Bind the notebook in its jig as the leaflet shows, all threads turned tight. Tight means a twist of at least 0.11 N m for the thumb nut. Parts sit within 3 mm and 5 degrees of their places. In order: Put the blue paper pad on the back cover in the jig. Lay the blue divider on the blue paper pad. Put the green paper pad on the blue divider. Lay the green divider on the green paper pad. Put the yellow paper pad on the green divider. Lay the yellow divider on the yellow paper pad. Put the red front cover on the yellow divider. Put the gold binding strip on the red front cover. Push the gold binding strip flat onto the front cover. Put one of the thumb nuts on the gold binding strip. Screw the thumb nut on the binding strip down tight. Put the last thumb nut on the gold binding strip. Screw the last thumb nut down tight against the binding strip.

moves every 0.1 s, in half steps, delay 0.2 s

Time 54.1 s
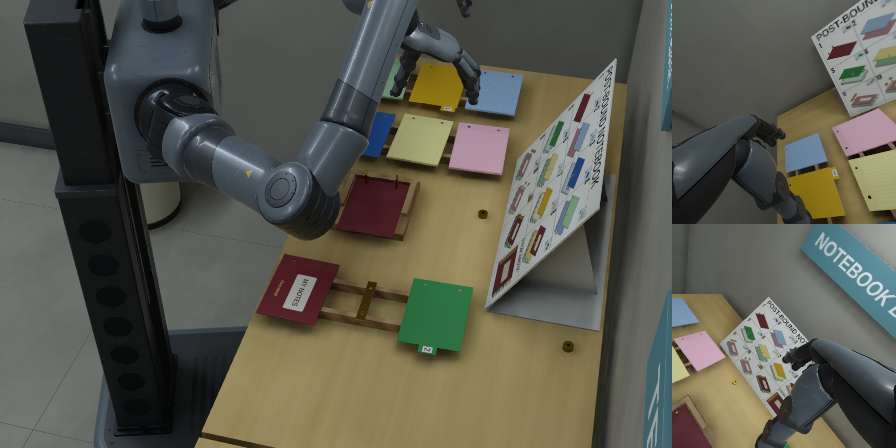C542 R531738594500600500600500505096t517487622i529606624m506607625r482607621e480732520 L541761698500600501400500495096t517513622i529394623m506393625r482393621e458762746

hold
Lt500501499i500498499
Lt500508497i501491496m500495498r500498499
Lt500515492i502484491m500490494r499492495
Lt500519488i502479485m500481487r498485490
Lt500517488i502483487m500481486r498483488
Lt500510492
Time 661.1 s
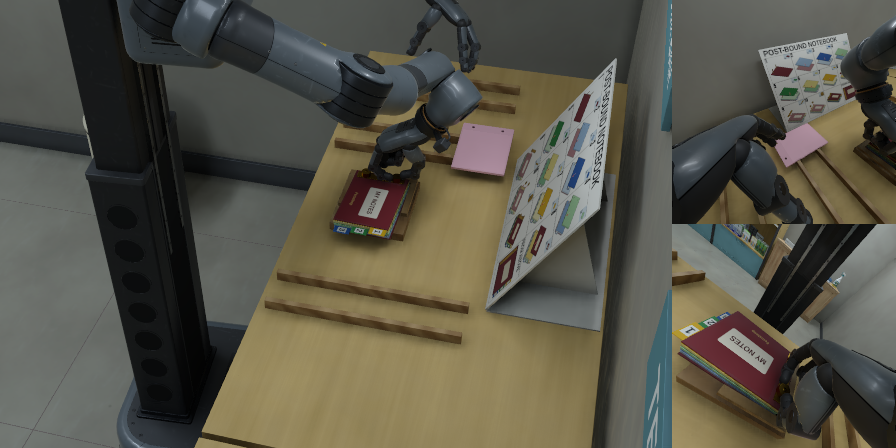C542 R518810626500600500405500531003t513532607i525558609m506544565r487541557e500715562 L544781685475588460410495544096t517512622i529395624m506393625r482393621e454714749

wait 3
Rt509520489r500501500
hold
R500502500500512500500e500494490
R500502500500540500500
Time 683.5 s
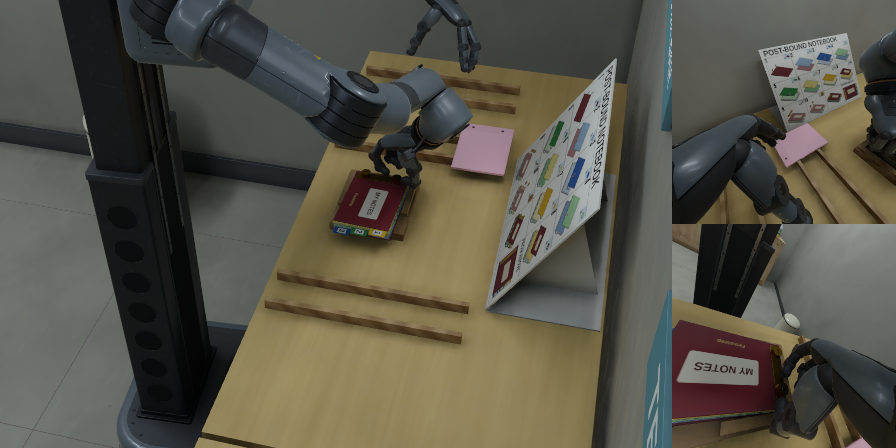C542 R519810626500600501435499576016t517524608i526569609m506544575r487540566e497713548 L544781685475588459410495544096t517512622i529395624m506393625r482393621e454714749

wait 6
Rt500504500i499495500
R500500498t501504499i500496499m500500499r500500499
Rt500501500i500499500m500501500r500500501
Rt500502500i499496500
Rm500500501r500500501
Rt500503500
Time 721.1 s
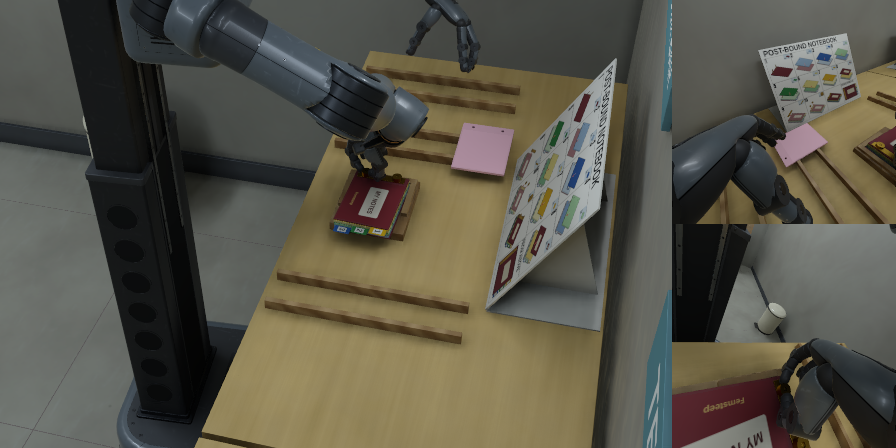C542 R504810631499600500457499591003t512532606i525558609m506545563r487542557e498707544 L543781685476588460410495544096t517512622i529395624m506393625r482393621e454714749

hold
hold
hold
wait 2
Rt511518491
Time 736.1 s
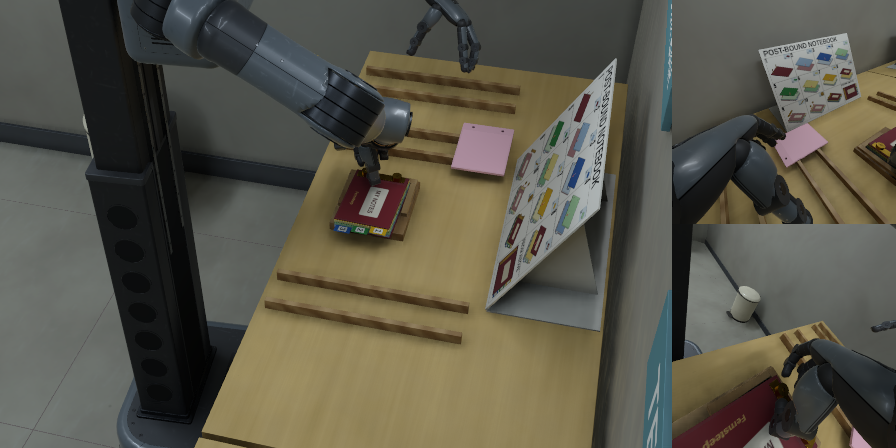C542 R505810632500600500482500598018t517523608i526569609m506544575r487540566e495707540 L544781685475588459410495544096t517512622i529395624m506393625r482393621e454714749

R522476491
R541482485
R557490478
R561498478
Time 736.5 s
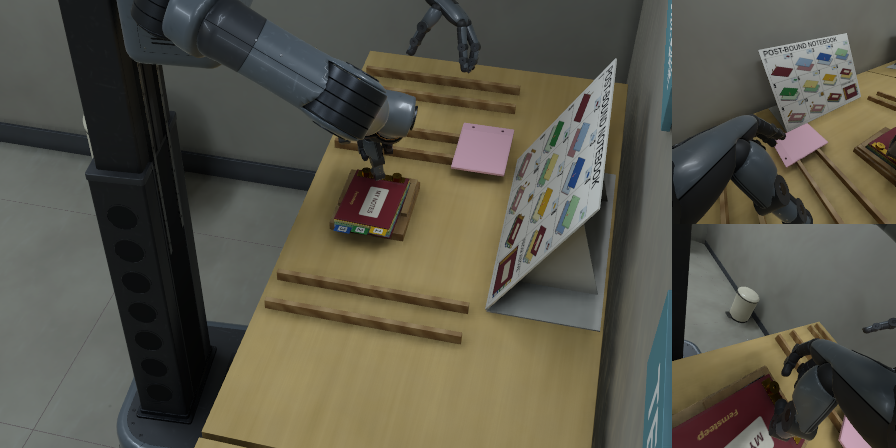C542 R509805630500600500482500598019t517522608i526571609m506544575r487540566e497701539 L544781685475588459410495544096t517512622i529395624m506393625r482393621e454714749

R543510484
R518520493
R506522498
R502520500
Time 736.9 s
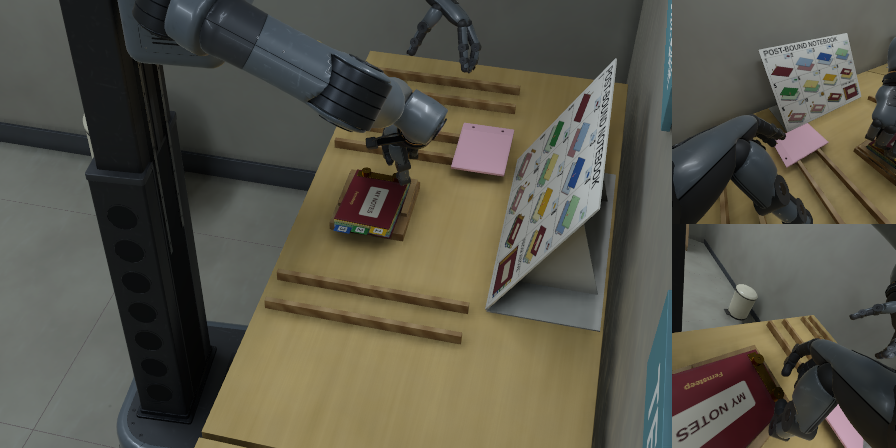C542 R519807626499600500482500598019t517522608i526571609m506544575r487540566e498701540 L544781685475588459410495544096t517512622i529395624m506393625r482393621e454714749

R500512500
R500504500
hold
hold
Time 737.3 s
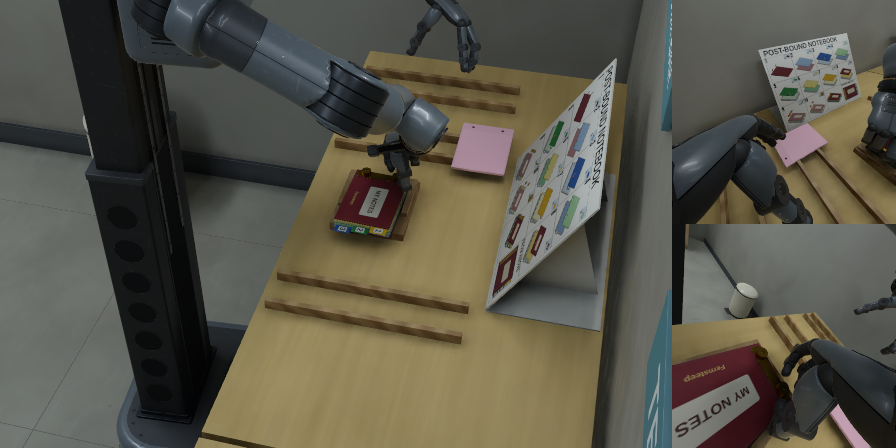C542 R519810626500600500482500598019t517522608i526571609m506544575r487540566e497705541 L544781685475588459410495544096t517512622i529395624m506393625r482393621e454714749

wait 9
R500500502t500502500i500498500
Rt500507500i499492500e504496506
Rt500512500i499487500
Ri499492500
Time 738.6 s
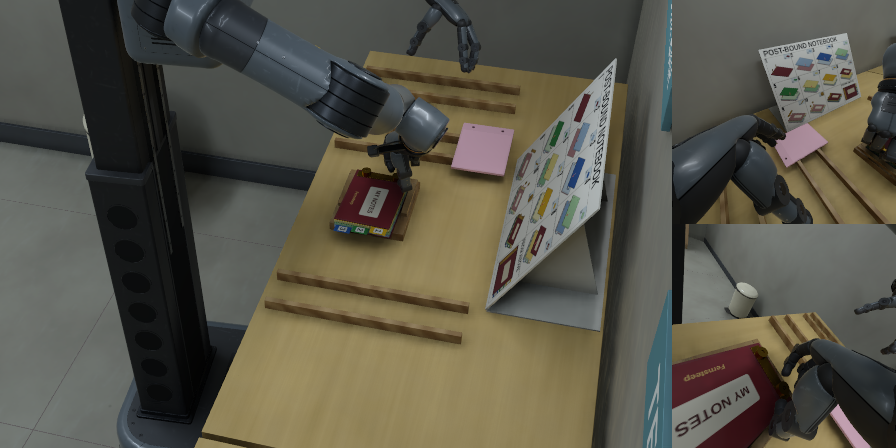C542 R519810627500600500482500598018t517523608i526570609m506544575r487540566e498704542 L544781685475588459410495544096t517512622i529395624m506393625r482393621e454714749

Ri499494499
Rt501495499i500499498
Rt501497498i500496497m500500497r500500498
Rt501501497i500494496r500500497
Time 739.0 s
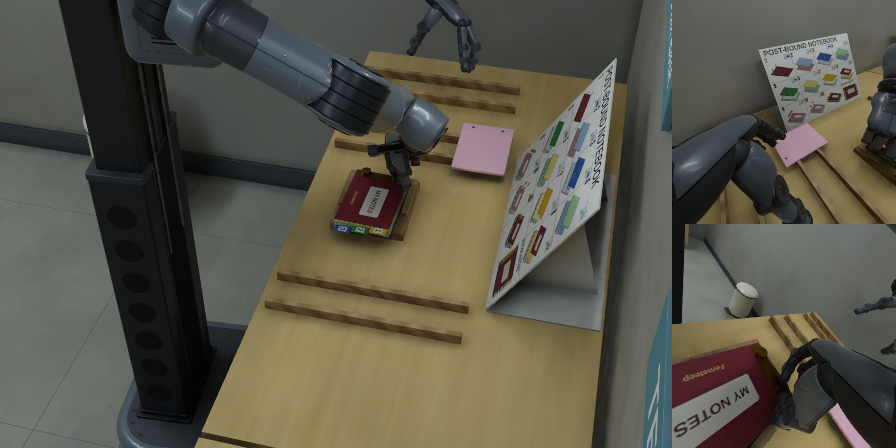C542 R519810626500600500482500598005t517531608i525561610m506544575r487540566e498704542 L544781685475588460410495544096t517512622i529395624m506393625r482393621e454714749

Rt500502498m500500497
R500500500t500502500i500496500m500500497r500500497
R502500502i500497500m500500497r500500497
R502500504t500501500m500500497
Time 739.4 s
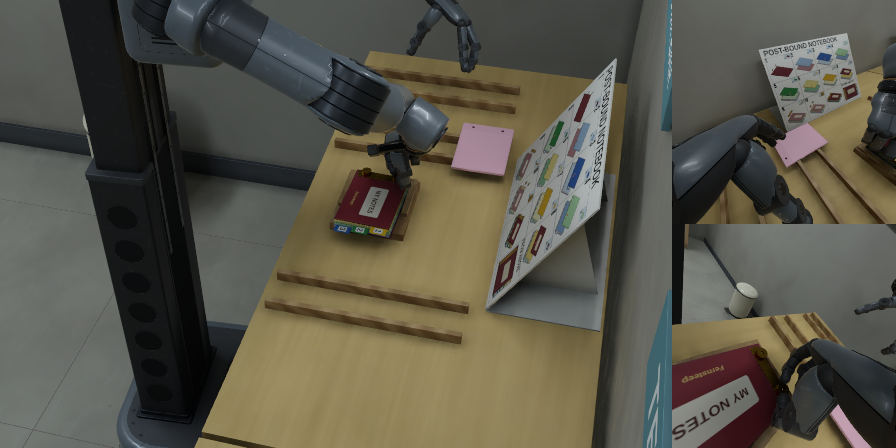C542 R519810627500600500482500598005t518529606i525558608m506544572r487540564e498704542 L544781685475588459410495544096t517512622i529395624m506393625r482393621e454714749

R502502506m500500497r500500497
R502502508
Ri500499500m500500501r500500501
Rt500499500i500501500
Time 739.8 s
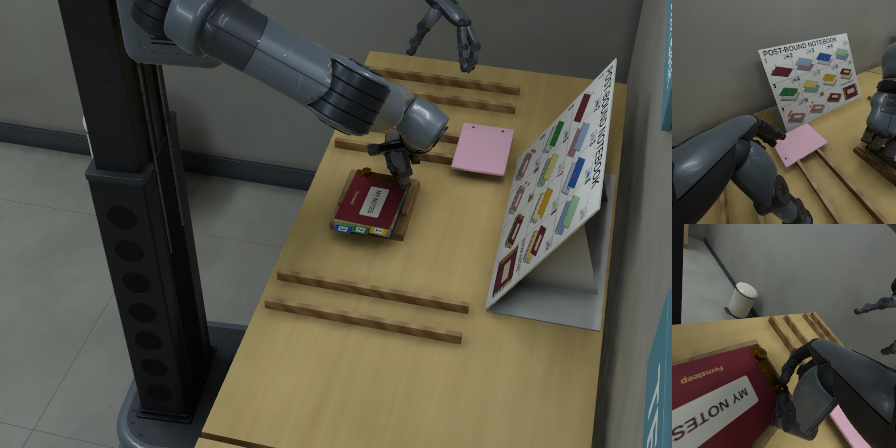C542 R519810627500600500482500598005t518529607i525558609m506544568r487541561e498704543 L544781685475588460410495544096t517512622i529395624m506393625r482393621e454714749

Rt500498500i500502500
Rt500497500i500502500
Rt500497500i500503500
Rt500494501i501507500m500500501r500500501
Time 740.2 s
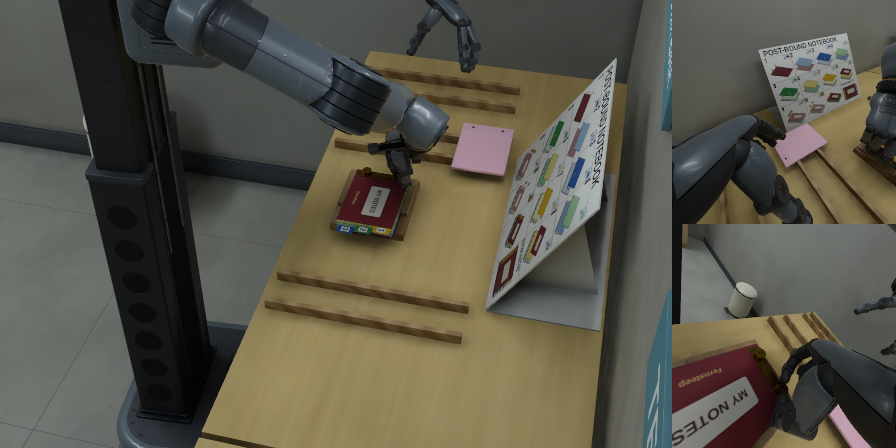C542 R519810628500600500482500598007t518528607i525559609m506544569r487540561e498704543 L544781685475588460410495544096t517512622i529395624m506393625r482393621e454714749

Rt500492501i501509500m500500503r500500503
Rt500496500m500500504r500500504
Rt499500500m500500504
Rt499503500m500500503r500500502
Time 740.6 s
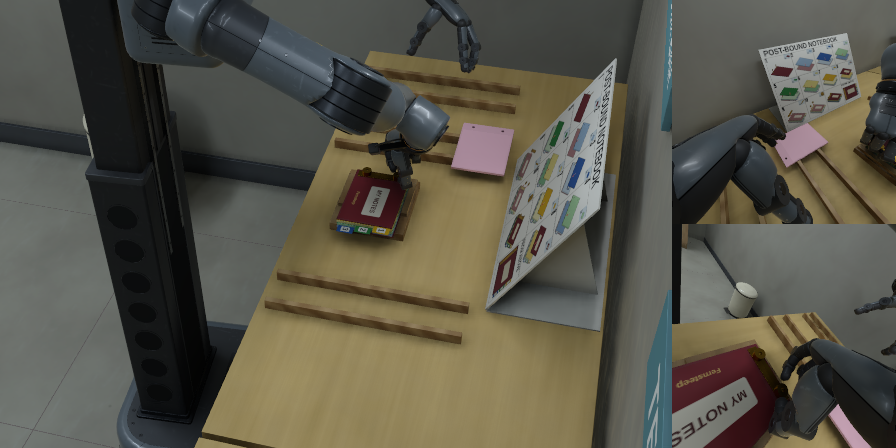C542 R519810628500600500482500598016t518522608i526566609m506544570r487540563e498705543 L544781685475588459410495544096t517512622i529395624m506393625r482393621e454714749

hold
Rr500500501
hold
hold
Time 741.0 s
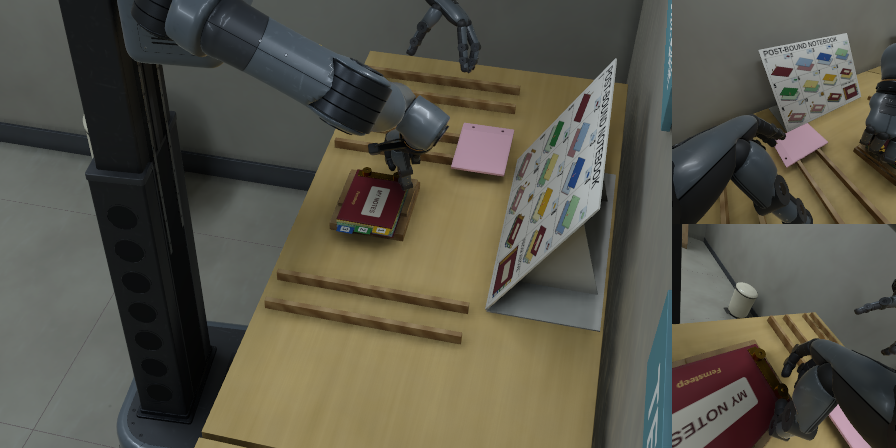C542 R519810628500600500482500598018t517523608i526569609m506544574r487540566e498705543 L544781685475588459410495544096t517512622i529395624m506393625r482393621e454714749

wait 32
R500484500t500497500i500503500
R500468500
R498454496t501492500i501508500
R496440490t500488508i501512508e501454476
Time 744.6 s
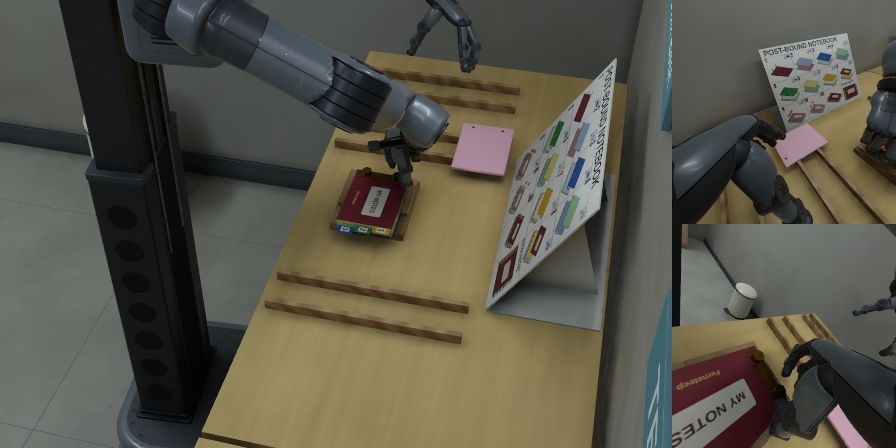C542 R520807628500600500482500598020t517521608i526571609m506544574r487540566e498702542 L544781685475588459410495544096t517512622i529395624m506393625r482393621e454714749

R493426476t500489509i501511509e495440464
R489418464e482438451
R486418456t500496503i500503503e472440445
R486428452e466446445
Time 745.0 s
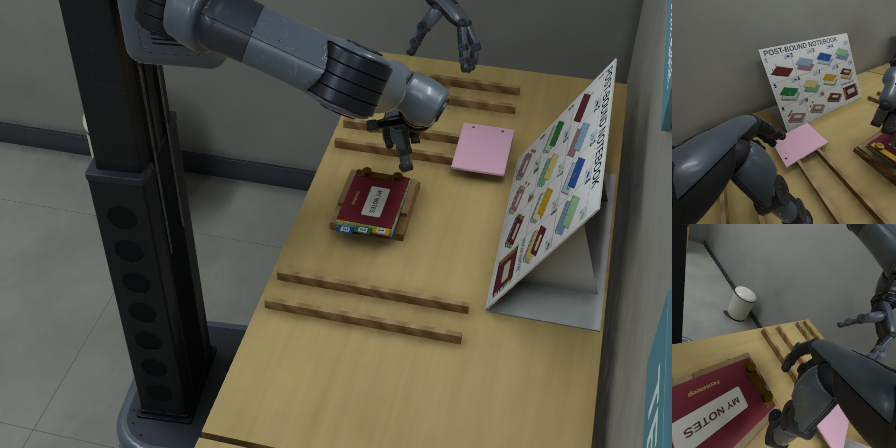C542 R518794624500600500482500598038t517510615i527584617m506544574r487540566e498693537 L544781685475588459410495544096t517512622i529395624m506393625r482393621e454714749

R489454458500500502500e471466459
R491480468
R495494484
hold
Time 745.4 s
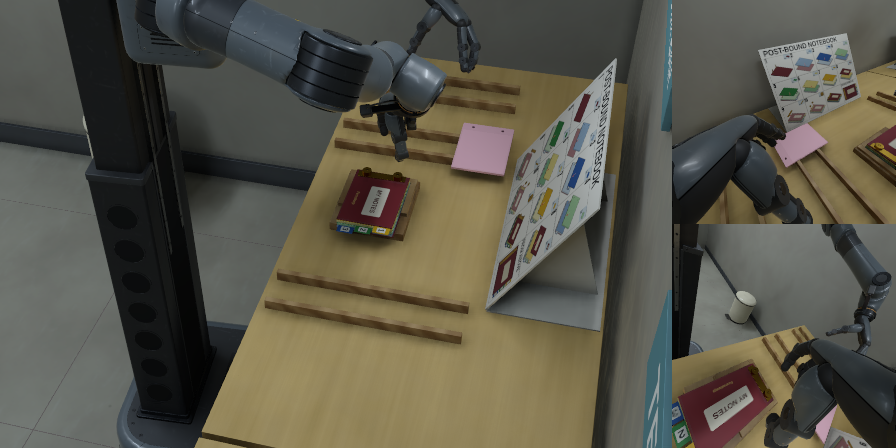C542 R516780614500600500482500598041t517507617i527586619m506544574r487540566e491682525 L544781685475588460410495544096t517512622i529395624m506393625r482393621e454714749

R500502500
hold
hold
hold
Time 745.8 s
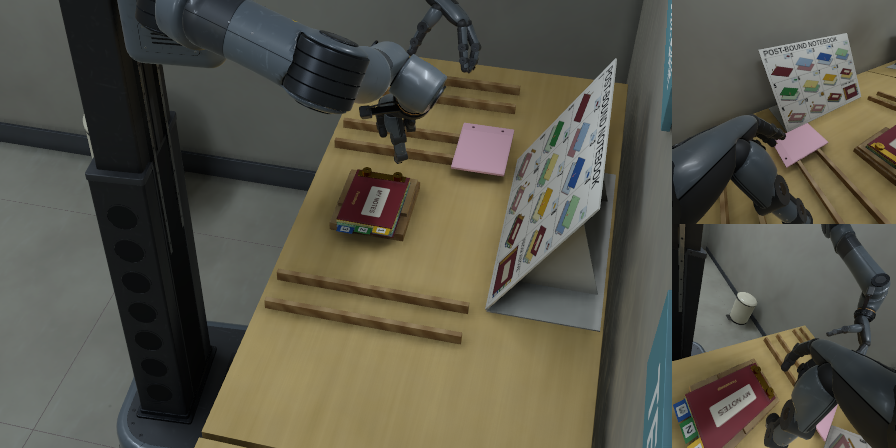C542 R516780613500600500482500598041t517507617i527586619m506544574r487540566e490682524 L544781685475588459410495544096t517512622i529395624m506393625r482393621e454714749

hold
hold
hold
hold
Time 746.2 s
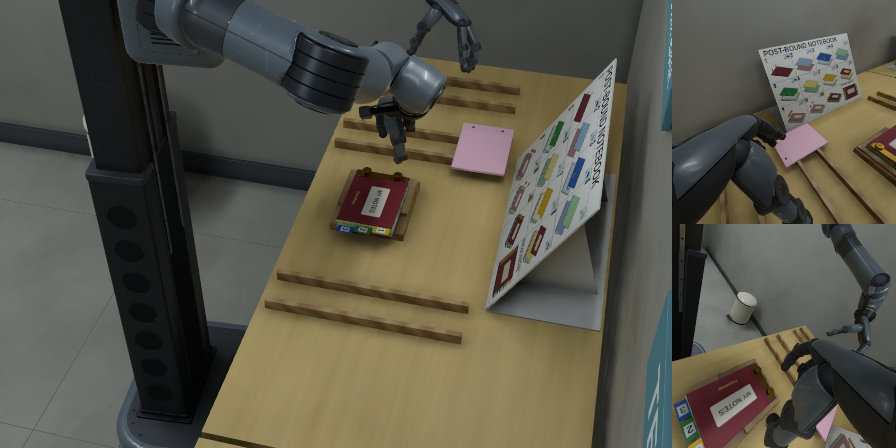C542 R515780613500600500482500598041t517507617i527586619m506544574r487540566e490682524 L544781685475588459410495544096t517512622i529395624m506393625r482393621e454714749

hold
hold
hold
hold
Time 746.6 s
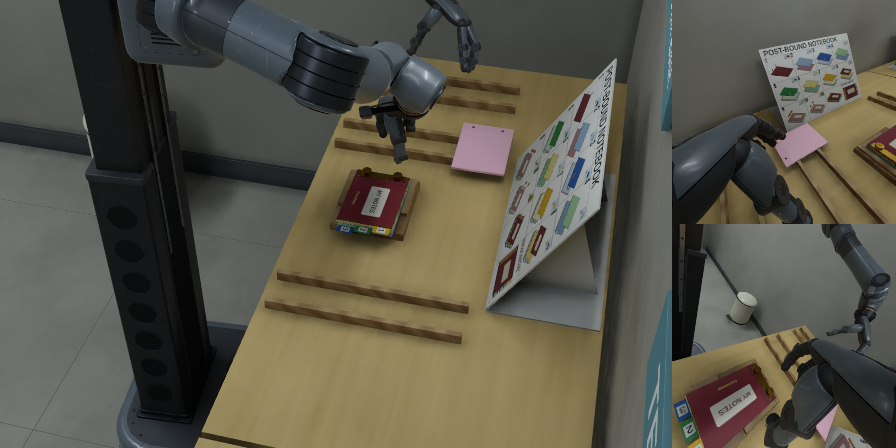C542 R515780613500600500482500598041t517507617i527586619m506544574r487540566e490682524 L544781685475588459410495544096t517512622i529395624m506393625r482393621e454714749

hold
hold
hold
hold
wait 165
done
